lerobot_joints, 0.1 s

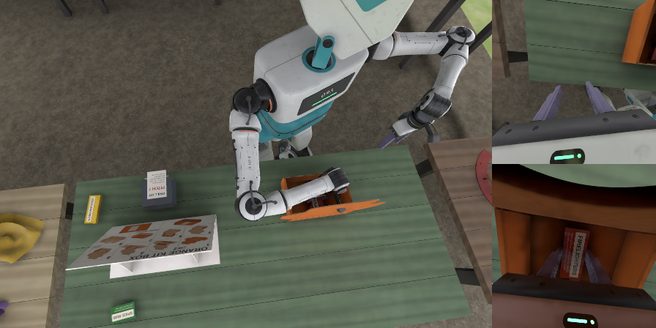R joints 77 32 -94 111 -106 84 -76, 386 -96 20, 1 0 -100, -39 -92 0, 55. L joints 97 62 -91 126 -85 92 -126, 361 245 152, 0 0 -100, -18 -98 0, 61. Torso joints 356. Base. Camera 429 -481 1053, -30 19 -94, 52 86 1
{"right_j1.pos": 76.5, "right_j2.pos": 31.6, "right_j3.pos": -93.9, "right_j4.pos": 111.2, "right_j5.pos": -105.5, "right_j6.pos": 84.1, "right_j7.pos": -76.1, "right_grip.pos": 43, "left_j1.pos": 96.6, "left_j2.pos": 62.3, "left_j3.pos": -91.3, "left_j4.pos": 126.2, "left_j5.pos": -85.0, "left_j6.pos": 91.8, "left_j7.pos": -126.3, "left_grip.pos": 48, "t1.pos": 356.1, "forward.pos": 0.0, "left.pos": 0.0, "turn_left.pos": 0.0}

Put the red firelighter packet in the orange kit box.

{"right_j1.pos": 76.4, "right_j2.pos": 31.5, "right_j3.pos": -94.1, "right_j4.pos": 111.1, "right_j5.pos": -105.7, "right_j6.pos": 84.0, "right_j7.pos": -76.1, "right_grip.pos": 51, "left_j1.pos": 96.6, "left_j2.pos": 62.2, "left_j3.pos": -91.3, "left_j4.pos": 126.1, "left_j5.pos": -84.9, "left_j6.pos": 91.8, "left_j7.pos": -126.4, "left_grip.pos": 48, "t1.pos": 355.9, "forward.pos": 0.0, "left.pos": 0.0, "turn_left.pos": 0.0}
